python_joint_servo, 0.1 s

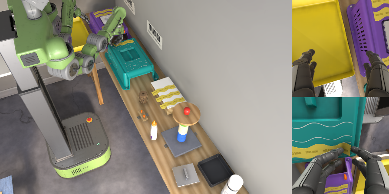R joints -45 57 26 18 148 125 3, 488 274 125, -14 14 -98, -99 0 14, 17, tips 18 1 143, 18 34 148, -18 39 147, -18 -4 145. L joints 61 -21 85 65 118 151 -137, 297 577 159, 14 23 -96, 96 -26 8, 126, tips 18 74 147, 18 -74 147, -18 -74 147, -18 74 147. Torso joints 565. Base. Camera 79 -1172 1256, 27 59 -76, 91 -41 0
right.servo_j([-0.781, 0.990, 0.452, 0.317, 2.575, 2.181, 0.058])
right.gripper.move(0.017)
right.move_thumb(0.018, 0.001, 0.143)
right.move_index(0.018, 0.034, 0.148)
right.move_middle(-0.018, 0.039, 0.147)
right.move_ring(-0.018, -0.004, 0.145)
left.servo_j([1.056, -0.360, 1.491, 1.137, 2.055, 2.636, -2.399])
left.gripper.move(0.126)
left.move_thumb(0.018, 0.074, 0.147)
left.move_index(0.018, -0.074, 0.147)
left.move_middle(-0.018, -0.074, 0.147)
left.move_ring(-0.018, 0.074, 0.147)
torso.move(0.565)
base.move(0.000, 0.000, 0.000)

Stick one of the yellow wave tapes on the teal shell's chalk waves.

right.servo_j([-0.781, 0.995, 0.445, 0.315, 2.577, 2.178, 0.062])
right.gripper.move(0.032)
right.move_thumb(0.018, -0.002, 0.145)
right.move_index(0.018, 0.048, 0.147)
right.move_middle(-0.018, 0.045, 0.146)
right.move_ring(-0.018, -0.003, 0.145)
left.servo_j([1.055, -0.357, 1.489, 1.135, 2.055, 2.635, -2.397])
